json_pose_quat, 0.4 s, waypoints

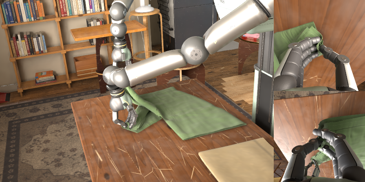R 519 -310 911, 0 0 -100, -100 -1 0, 0, tips 0 0 140, 23 -6 140, 0 16 148, -23 -3 141. L 580 -42 803, -16 -2 -99, 98 15 -16, 1, tips 0 8 143, 23 -7 145, 0 -11 146, -23 -8 145. Base. Camera 823 1177 1509, -22 -89 -41, -96 27 -8
{"right": {"position": [0.519, -0.310, 0.911], "rotation": [0.002, -0.710, 0.704, -0.001], "gripper": 0.000, "thumb": [0.000, 0.000, 0.140], "index": [0.023, -0.006, 0.140], "middle": [0.000, 0.016, 0.148], "ring": [-0.023, -0.003, 0.141]}, "left": {"position": [0.580, -0.042, 0.803], "rotation": [0.053, -0.649, -0.757, 0.061], "gripper": 0.001, "thumb": [0.000, 0.008, 0.143], "index": [0.023, -0.007, 0.145], "middle": [0.000, -0.011, 0.146], "ring": [-0.023, -0.008, 0.145]}, "base": [0.000, 0.000, 0.000]}

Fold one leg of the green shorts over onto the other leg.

{"right": {"rotation": [0.003, -0.711, 0.704, -0.003], "thumb": [0.000, 0.017, 0.128], "middle": [0.000, -0.007, 0.139], "ring": [-0.023, -0.006, 0.140]}, "left": {"position": [0.579, -0.036, 0.818], "rotation": [0.012, -0.658, -0.753, 0.014], "gripper": 0.000, "thumb": [0.000, 0.003, 0.141], "index": [0.023, -0.006, 0.144], "middle": [0.000, -0.006, 0.145], "ring": [-0.023, -0.007, 0.145]}, "base": [0.001, 0.000, 0.000]}
